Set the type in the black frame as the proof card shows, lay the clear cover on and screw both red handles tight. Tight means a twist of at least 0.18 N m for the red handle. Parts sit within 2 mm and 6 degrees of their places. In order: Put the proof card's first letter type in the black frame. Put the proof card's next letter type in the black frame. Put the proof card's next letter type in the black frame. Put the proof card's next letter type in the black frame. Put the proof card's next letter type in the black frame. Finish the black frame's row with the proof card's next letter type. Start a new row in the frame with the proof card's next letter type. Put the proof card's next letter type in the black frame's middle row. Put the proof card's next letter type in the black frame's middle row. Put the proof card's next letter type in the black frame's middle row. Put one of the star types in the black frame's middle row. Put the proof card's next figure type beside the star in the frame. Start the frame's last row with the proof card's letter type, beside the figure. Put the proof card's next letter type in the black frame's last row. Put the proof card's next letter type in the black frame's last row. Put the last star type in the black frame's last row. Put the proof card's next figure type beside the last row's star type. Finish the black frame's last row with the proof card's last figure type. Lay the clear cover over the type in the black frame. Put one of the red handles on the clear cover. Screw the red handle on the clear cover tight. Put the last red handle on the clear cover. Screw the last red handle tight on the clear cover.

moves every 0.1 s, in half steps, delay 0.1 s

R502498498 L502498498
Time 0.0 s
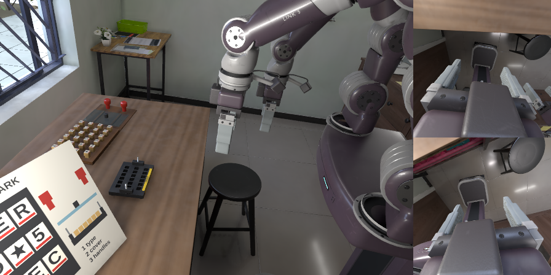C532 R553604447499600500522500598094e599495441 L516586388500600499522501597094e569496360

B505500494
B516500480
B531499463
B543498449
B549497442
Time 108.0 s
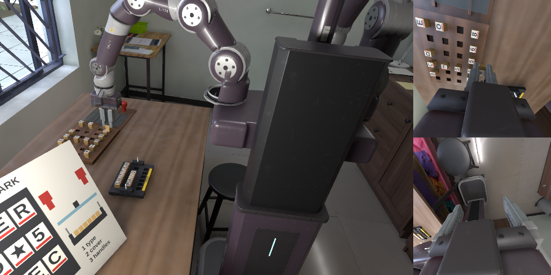C532 R614596506500600501600500491094e614487461 L422642480499600501599501485016e458525468

L563498416498496498500
L562498418498496500500
L562500418500496500500
L562500418500496500500
L562498418498496498500
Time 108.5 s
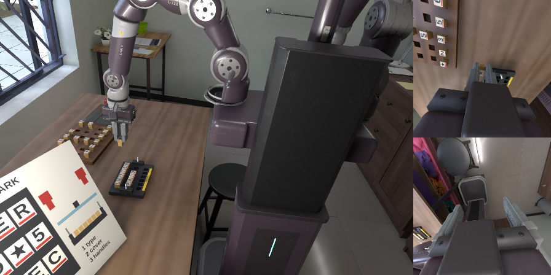C532 R614596506500600501600500491094e614487461 L437642460499600501599501488016e461520457

L557498425498496498500
L546500438
L535504456498498500500
L521510474
L513520486
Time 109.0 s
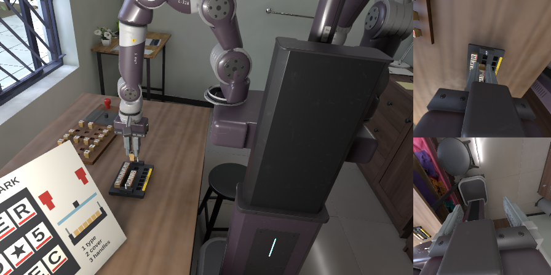C532 R614596506500600501600500491094e614487461 L451643442500600501600500491016e466519443

L505530493
L502530498
L502520500
L504508501
L502502500
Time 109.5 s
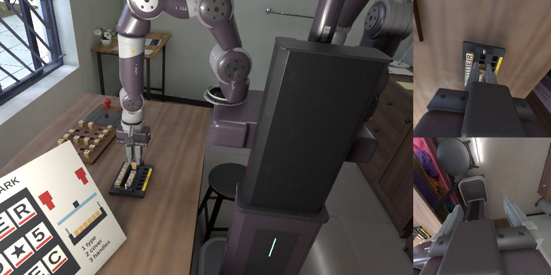C532 R614596506500600501600500491094e614487461 L452650441500600501600500491016e464524442

hold
hold
hold
L502500500
L502502500
L502506500
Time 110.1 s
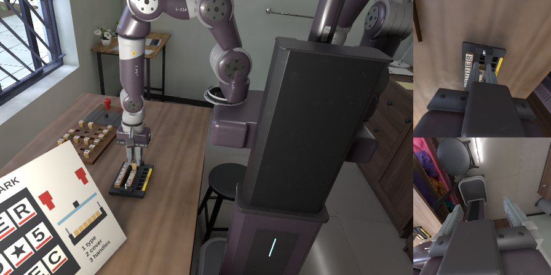C532 R614596506500600501600500491094e614487461 L452650441500600501600500491016e463525442

L502510500
L500514500
L502518500
L502522500
L502520500
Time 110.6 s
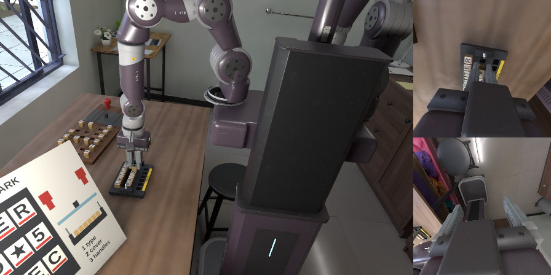C532 R614596506500600501600500491094e614487461 L452655441500600501600500491016e463528442

L502514498
hold
hold
L502498500500498500504
hold
